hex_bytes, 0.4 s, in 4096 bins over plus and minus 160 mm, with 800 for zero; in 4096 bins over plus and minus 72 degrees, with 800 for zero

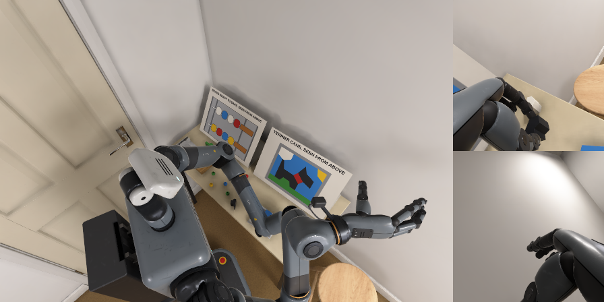R 325 576 263, 64 13 76, 77 -23 -60, 96, tips 17 -13 122, 29 106 123, 6 107 125, -18 107 121. L 213 1168 369, 0 100 -1, -94 0 -35, 9, tips 15 -28 123, 25 -63 125, 6 -44 68, -13 -40 60. Base. Camera 1249, -7 81 58, 100 9 0

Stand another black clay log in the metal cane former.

8008008008008008000008008008008008008008008008008008008004BCB0B6FF800801AF3FFF8008008008008008008007FF7D57FF7F37E2800800800
